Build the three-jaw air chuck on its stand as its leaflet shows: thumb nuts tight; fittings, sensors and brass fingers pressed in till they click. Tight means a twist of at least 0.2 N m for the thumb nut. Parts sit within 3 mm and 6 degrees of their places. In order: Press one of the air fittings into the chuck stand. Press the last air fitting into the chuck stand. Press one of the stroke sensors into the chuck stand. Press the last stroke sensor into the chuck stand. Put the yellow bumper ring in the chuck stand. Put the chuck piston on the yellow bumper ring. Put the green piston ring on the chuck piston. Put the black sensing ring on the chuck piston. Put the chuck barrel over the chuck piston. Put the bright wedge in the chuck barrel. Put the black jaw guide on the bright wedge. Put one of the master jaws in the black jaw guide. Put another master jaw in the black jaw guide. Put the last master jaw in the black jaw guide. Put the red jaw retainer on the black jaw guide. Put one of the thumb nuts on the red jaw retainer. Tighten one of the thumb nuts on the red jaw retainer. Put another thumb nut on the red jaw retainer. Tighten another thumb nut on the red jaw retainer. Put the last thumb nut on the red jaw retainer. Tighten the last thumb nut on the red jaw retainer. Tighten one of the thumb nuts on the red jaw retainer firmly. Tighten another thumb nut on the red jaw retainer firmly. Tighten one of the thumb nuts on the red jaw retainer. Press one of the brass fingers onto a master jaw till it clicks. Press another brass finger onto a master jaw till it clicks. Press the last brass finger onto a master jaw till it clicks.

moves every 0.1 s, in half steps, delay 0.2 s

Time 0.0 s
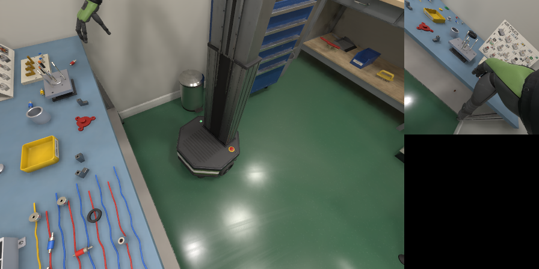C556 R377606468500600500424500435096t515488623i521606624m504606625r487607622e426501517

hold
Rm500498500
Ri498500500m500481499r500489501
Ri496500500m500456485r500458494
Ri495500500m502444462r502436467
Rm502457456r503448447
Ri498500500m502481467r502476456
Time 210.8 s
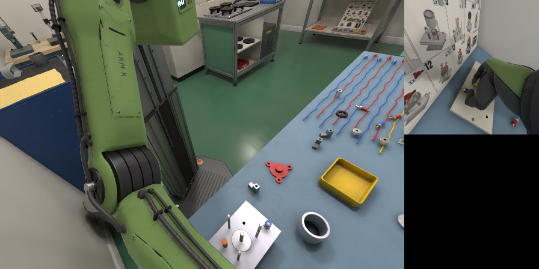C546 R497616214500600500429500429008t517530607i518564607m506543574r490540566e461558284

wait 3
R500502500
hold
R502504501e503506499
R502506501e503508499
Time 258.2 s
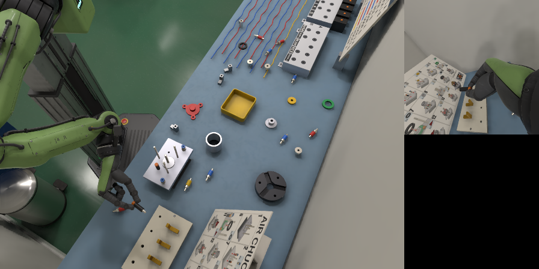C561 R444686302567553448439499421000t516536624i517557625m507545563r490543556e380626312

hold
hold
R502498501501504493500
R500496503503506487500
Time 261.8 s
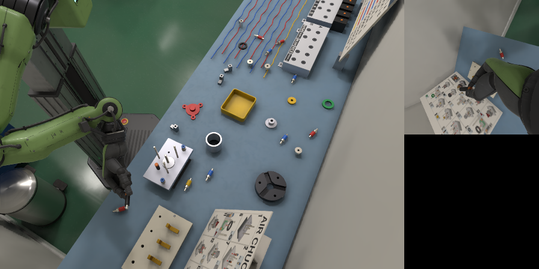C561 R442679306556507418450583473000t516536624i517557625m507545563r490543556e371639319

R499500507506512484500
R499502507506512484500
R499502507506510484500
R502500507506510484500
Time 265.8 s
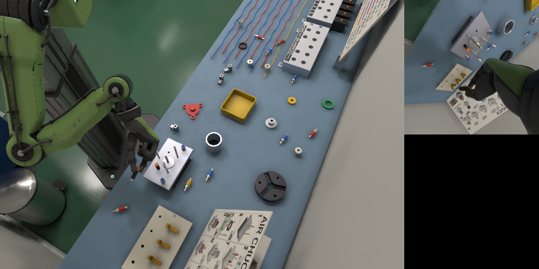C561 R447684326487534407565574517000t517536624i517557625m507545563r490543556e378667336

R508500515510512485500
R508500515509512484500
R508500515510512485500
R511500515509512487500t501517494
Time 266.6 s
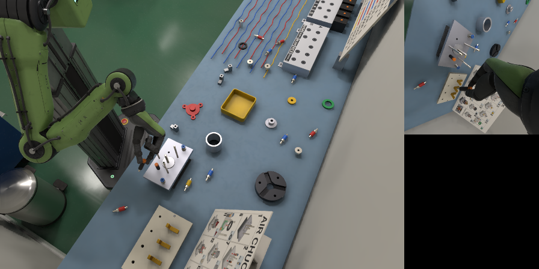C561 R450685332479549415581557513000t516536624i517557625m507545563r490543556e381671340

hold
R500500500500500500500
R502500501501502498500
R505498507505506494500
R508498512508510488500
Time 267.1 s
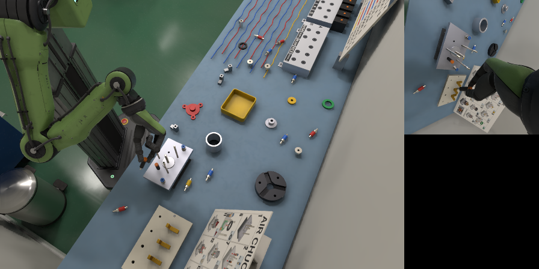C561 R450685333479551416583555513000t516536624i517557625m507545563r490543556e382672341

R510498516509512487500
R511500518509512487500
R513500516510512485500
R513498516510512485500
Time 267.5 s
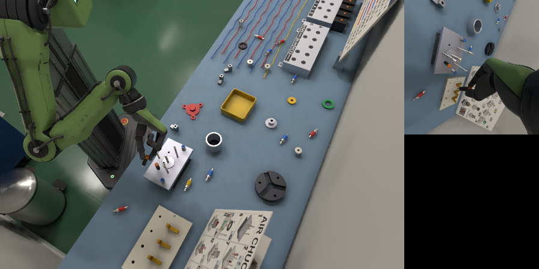C561 R452685335478556420587548510000t516536624i517557625m507545563r490543556e383673342

R511498518510512485500
R511498518512510486500
R513500516510510485500
R513500516510510485500
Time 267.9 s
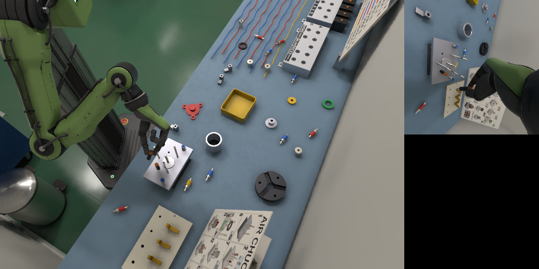C561 R454685340478566428593537505000t516536624i517557625m507545563r490543556e386676345

R513502519512508486500
R514504520512508484500
R514508520512506484500
R511514520512502484500
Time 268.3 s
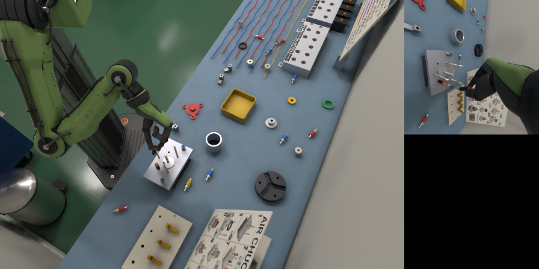C561 R457686343480572434596528501000t516536624i517557625m507545563r490543556e386677347

R509520521510496482500
R507524522510492482500
R503526524509490484500
R500530524507488485500
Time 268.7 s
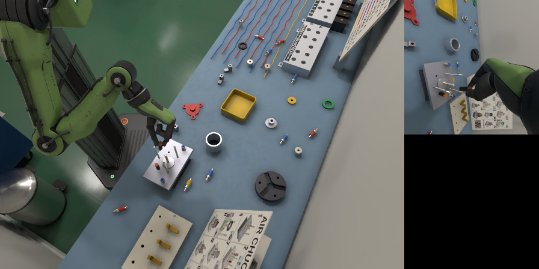C561 R460690348490580441599514502000t516536624i517557625m507545563r490543556e380678349

R500536524509484487500
R499542523508484488500
R497546519508484491500
R495550515505484494500
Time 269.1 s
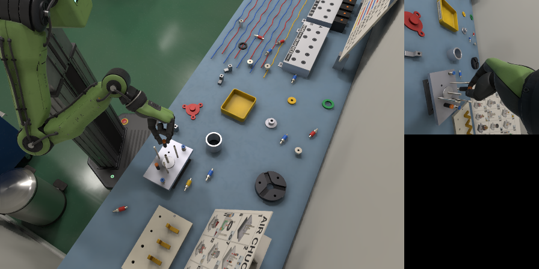C561 R461697353504584446599503513000t516536624i517557625m507545563r490543556e370676349

R495546509503486497500
R495536503501490498500
R497520500
R499508502
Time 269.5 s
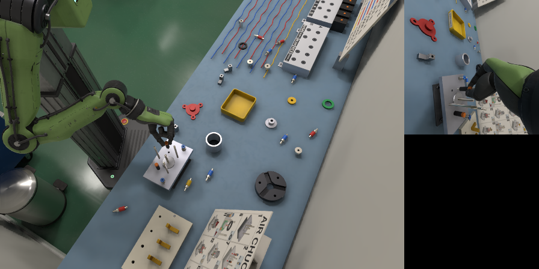C561 R461705355512585449598500522000t516536624i517557625m507545563r490543556e363675350

hold
hold
hold
R500502497499498502500
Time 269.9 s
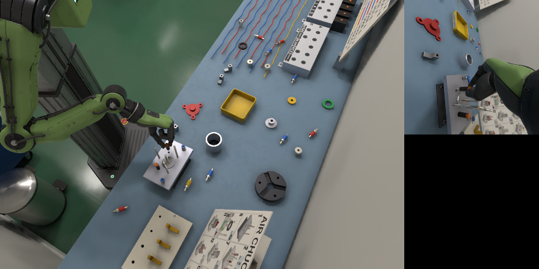C561 R460708355513586450597499524000t516536624i517557625m507545563r490543556e362674350

R500506497
R500508494499498502500
R500508497499498502500
hold
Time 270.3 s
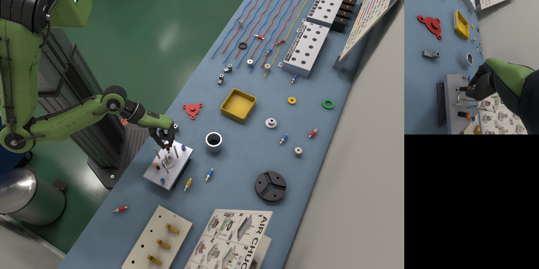C561 R460709355513585449597500525000t516536624i517557625m507545563r490543556e362674350

R500500500
hold
hold
hold
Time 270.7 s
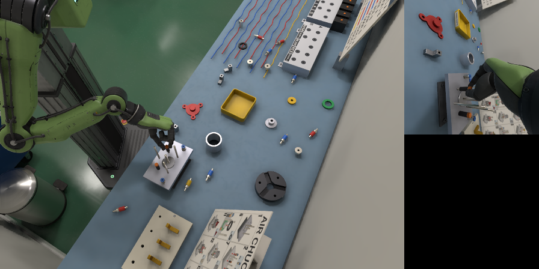C561 R460710354513585449597501526000t516536624i517557625m507545563r490543556e361674350

hold
R501500498500500500500
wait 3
R500500500
hold
R500502500
R500504500
hold
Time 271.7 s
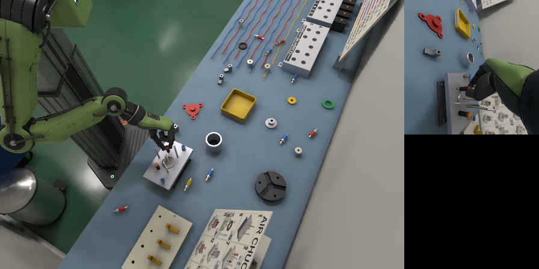C561 R460710354513585449597500526000t516536624i517557625m507545563r490543556e361674350

R500502500
R500502500
hold
hold
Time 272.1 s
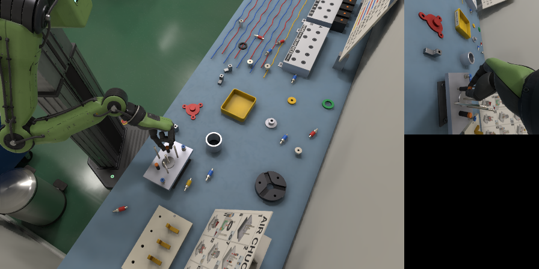C561 R460710354513585449597501526000t516536624i517557625m507545563r490543556e361674350

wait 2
R499502502500498500500
R499504502
R500504500
R500506500500498500500
R500506500
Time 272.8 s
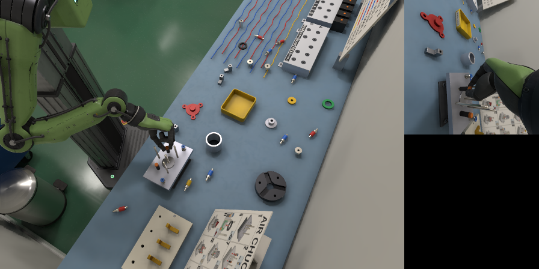C561 R460711354514585449596501527000t516536624i517557625m507545563r490543556e361674350

R500506500
R500504500
R499504502500498500500
R500506500
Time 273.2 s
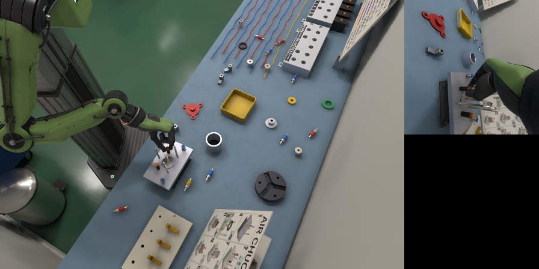C561 R460712354514585449596500527000t516536624i517557625m507545563r490543556e361674350

R500508500
hold
R501508498
hold
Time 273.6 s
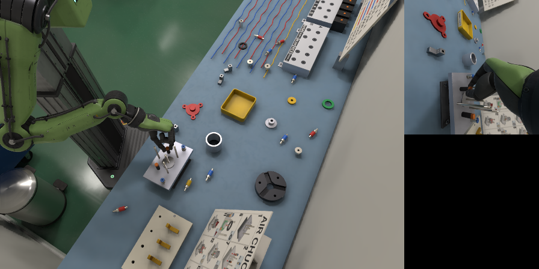C561 R460713355515585449596500528000t516536624i516556625m507545563r490543556e360674351

hold
R501500498
hold
hold
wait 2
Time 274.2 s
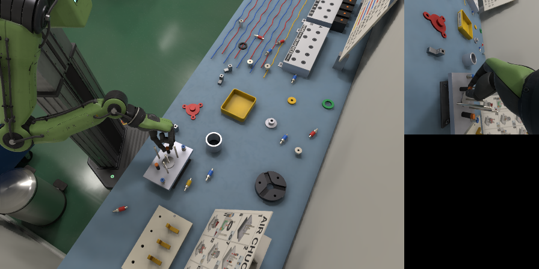C561 R460713354515585449596500528000t516535624i517556625m507545563r490543556e360674351

R500500500
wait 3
Rt502513496i502487495
R501504498t501504499i501496499
R501508498t500499500i500501500
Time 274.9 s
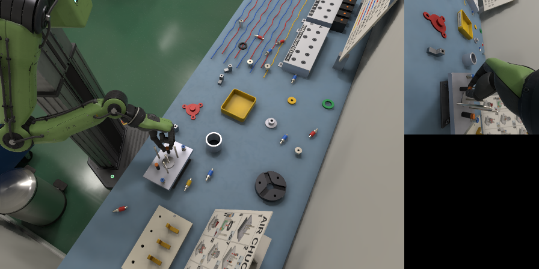C561 R460713355515585449596500528000t516535624i517556625m507545563r490543556e360674351

Rt500498500i500502500
Rt500497500i499503500
Rt500496500i499504500
Rt500495500i499506500m500500502r500499504
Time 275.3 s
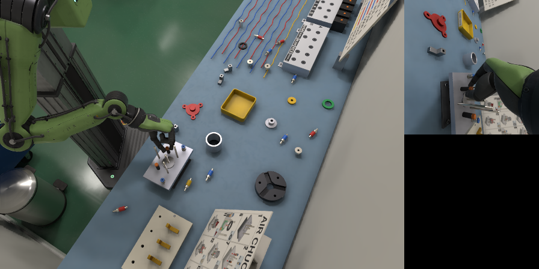C561 R460714354515585449596501528004t516533625i516559625m507545563r490543556e360674351

Rt499497500m500499507r500499505
Rm500500506r500499506
Rm500500503r500499505
Rm499500502r500499505
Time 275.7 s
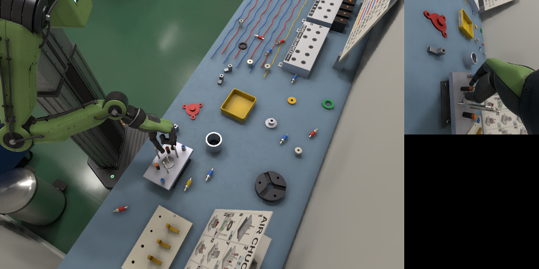C561 R460714354515585449596500528011t515529625i516565625m507544569r490541561e360674351

Rm499500502
hold
Rm500500502
Rm500500502
Rm500500502
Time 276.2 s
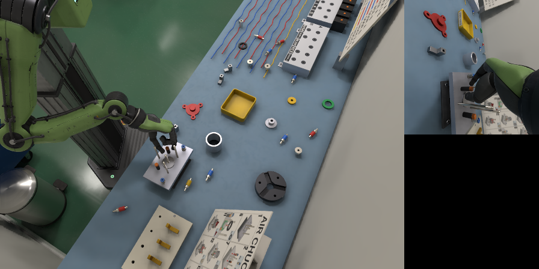C561 R460714354515585449596500528011t515529625i516565625m506544572r490540566e360674351

Rm500500502
Rm500500502
hold
R500498500
R500490500e498490499
R500474500e498474499
R500458500e500460497
R500448500e501454496
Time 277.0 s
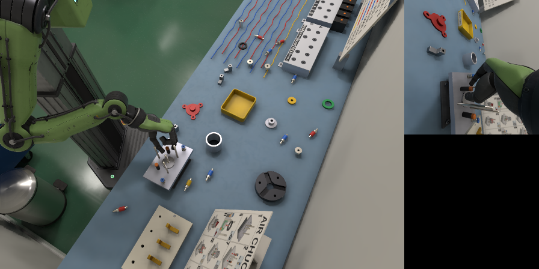C561 R460713354515585449596500528011t515529625i516565625m506544574r490540566e360673351

R500446500e501452496
R500450500e500454497
R500454500e500456500
R500462500e499458504
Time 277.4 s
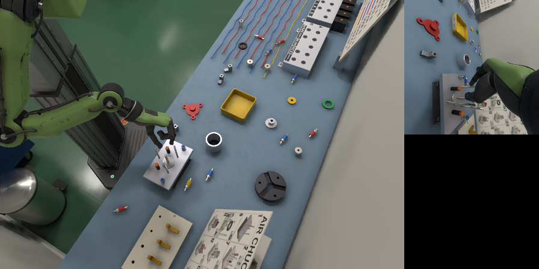C561 R460702354515585449596500528011t515529625i516565625m506544574r490540566e360664350

R500478500e498470506
hold
R500500500
hold
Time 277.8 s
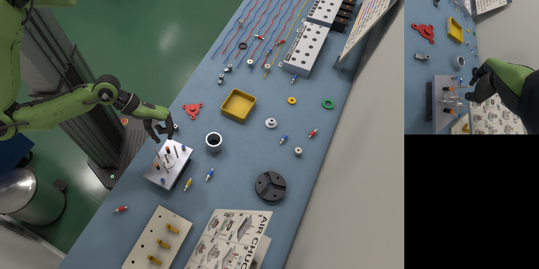C561 R460695354515585449596500528011t515529625i516565625m506544574r490540566e360655351

hold
hold
Rt500499500i499502500
Rt500491502i499512502
Rt500476502i499526502
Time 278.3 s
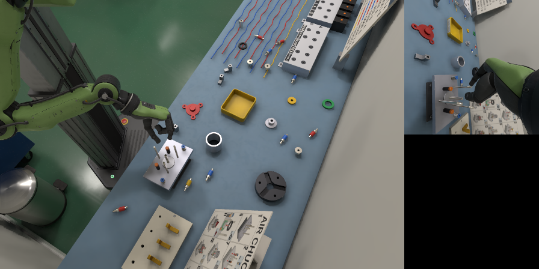C561 R460695354515585449596500528011t515529625i516565625m506544574r490540566e360655351

Rt500466499i500533499
Rt501468497i501529496
hold
hold
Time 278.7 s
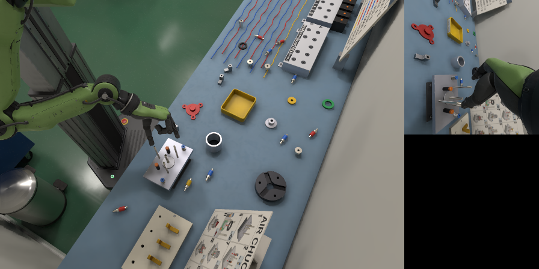C561 R460695354515585449596500528059t515497625i515598626m506544574r490540566e360655351

Rt500497499
hold
B500500503
B500500511
B500500523
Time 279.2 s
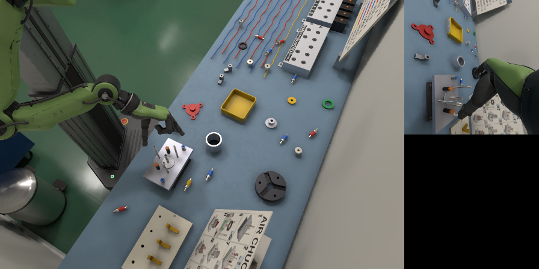C561 R460695354515585449596500528072t515488623i516606624m506544574r490540566e360655351

R502500501 B500500536
R503500503 B500500548
B500500557
B500500565
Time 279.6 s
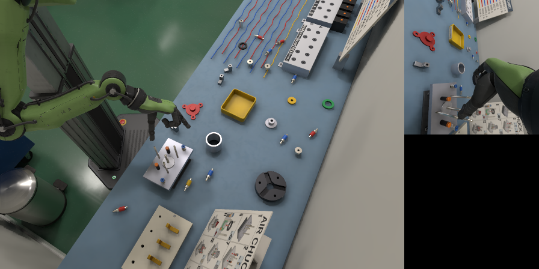C561 R466695361519585451593500536072t515488623i516606624m506544574r490540566e365655350

R500500503 B500500571
B500500576
B500500578
B500500579
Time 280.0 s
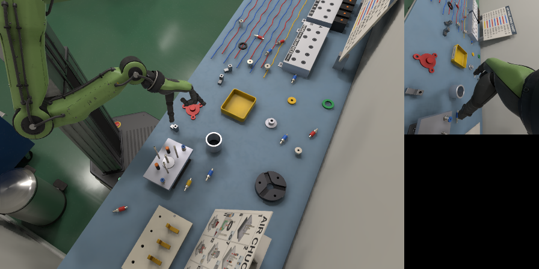C561 R480695381528585455585500553072t515488623i516606624m506544574r490540566e382656351

B500500578
B500500574
B500500568
B500500561
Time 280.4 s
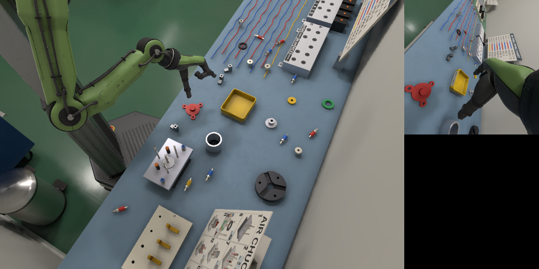C561 R491695408537585463570501571072t515488623i516606624m506544574r490540566e402656355

B500500553
B500500542
B500500530
R500500497 B500500518
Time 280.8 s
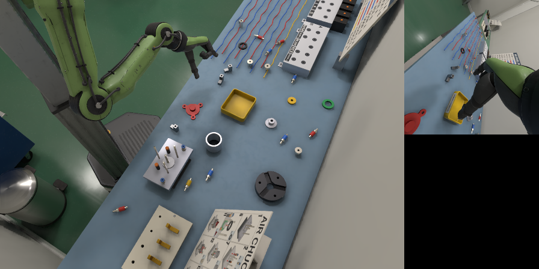C561 R494695430544585470556501583072t515488623i516606624m506544574r490540566e419656363

hold
R500500497
hold
hold
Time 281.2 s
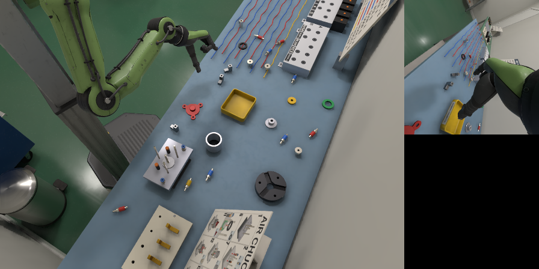C561 R495695434545585472553501585072t515488623i516606624m506544574r490540566e422656365

hold
R521508497500504500500t499511502i499495502
R543518492498510499500t500516501i500489502
R566526491498514499500t500516498i500489501
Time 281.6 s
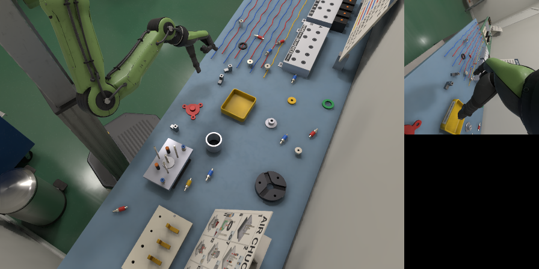C561 R495695433545585472553500585072t515488623i516606624m506544574r490540566e422655364

R581530488498516499500t500511494i500487497
R591530486500520497500t500511486i500489491
R595528481501522498500t500510485i500486483
R598526478501522498500t501510488i501489485
